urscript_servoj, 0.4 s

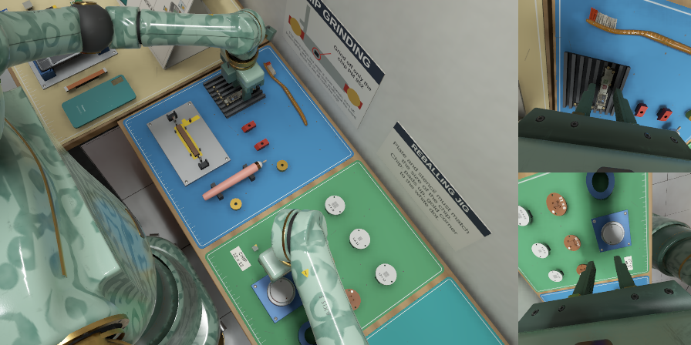R joints 66 49 -89 122 -148 100 -46, 349 -189 117, 1 0 -100, -100 0 -1, 34. L joints 45 26 -51 72 79 -106 66, 505 221 33, -1 0 -100, 0 -100 0, 33. Torso joints 404. Base. Camera 189 -283 990, 23 29 -93, 84 -55 3
servoj([1.1447, 0.8483, -1.5503, 2.1289, -2.5861, 1.7432, -0.7963]) # right
rq_move(176) # right
servoj([0.7939, 0.4461, -0.8855, 1.2575, 1.3868, -1.8486, 1.1440]) # left
rq_move(178) # left
set_torso([0.404])
set_base([0.000, 0.000, 0.0000])

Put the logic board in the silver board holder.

servoj([0.7914, 0.4417, -0.8865, 1.2470, 1.3768, -1.8350, 1.1336]) # left
set_base([0.000, 0.000, -0.0001])
